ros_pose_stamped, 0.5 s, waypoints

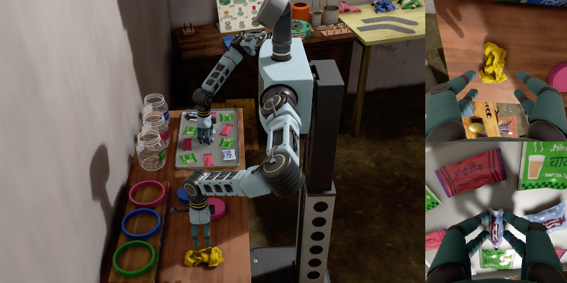R 353 -288 20, 0 0 -100, -19 -98 -1, 20, tips 19 -19 132, 19 18 132, -19 19 132, -19 -20 132. L 334 384 115, 0 0 -100, 6 -100 0, 66, tips 19 41 131, 19 -41 131, -19 -41 131, -19 41 131. Base. Camera 204 1458 1272, 5 -81 -59, -100 -3 -6
right_pose: {position: {x: 0.3527, y: -0.2884, z: 0.0195}, orientation: {x: -0.996, y: 0.095, z: -0.002, w: 0.002}}
right_gripper: {position: 0.0201}
right_thumb: {thumb_x: 0.0185, thumb_y: -0.0185, thumb_z: 0.1317}
right_index: {index_x: 0.0186, index_y: 0.0178, index_z: 0.1316}
right_middle: {middle_x: -0.0186, middle_y: 0.0188, middle_z: 0.1316}
right_ring: {ring_x: -0.0186, ring_y: -0.0201, ring_z: 0.1320}
left_pose: {position: {x: 0.3340, y: 0.3836, z: 0.1153}, orientation: {x: -1.000, y: -0.031, z: 0.000, w: 0.002}}
left_gripper: {position: 0.0661}
left_thumb: {thumb_x: 0.0187, thumb_y: 0.0412, thumb_z: 0.1312}
left_index: {index_x: 0.0186, index_y: -0.0412, index_z: 0.1313}
left_middle: {middle_x: -0.0186, middle_y: -0.0411, middle_z: 0.1314}
left_ring: {ring_x: -0.0186, ring_y: 0.0411, ring_z: 0.1314}
base: {forward: 0.0000, left: 0.0000, turn_left: 0.000}

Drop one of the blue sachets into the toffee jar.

right_pose: {position: {x: 0.3535, y: -0.2907, z: 0.0260}, orientation: {x: -0.996, y: 0.095, z: -0.002, w: 0.000}}
right_gripper: {position: 0.0000}
right_thumb: {thumb_x: 0.0185, thumb_y: -0.0100, thumb_z: 0.1294}
right_index: {index_x: 0.0186, index_y: 0.0096, index_z: 0.1285}
right_middle: {middle_x: -0.0186, middle_y: 0.0096, middle_z: 0.1285}
right_ring: {ring_x: -0.0186, ring_y: -0.0100, ring_z: 0.1288}
left_pose: {position: {x: 0.3343, y: 0.3827, z: 0.1156}, orientation: {x: -1.000, y: -0.031, z: 0.000, w: 0.002}}
left_gripper: {position: 0.0668}
left_thumb: {thumb_x: 0.0187, thumb_y: 0.0411, thumb_z: 0.1313}
left_index: {index_x: 0.0186, index_y: -0.0413, index_z: 0.1313}
left_middle: {middle_x: -0.0186, middle_y: -0.0417, middle_z: 0.1315}
left_ring: {ring_x: -0.0186, ring_y: 0.0412, ring_z: 0.1313}
base: {forward: 0.0001, left: -0.0001, turn_left: 0.000}
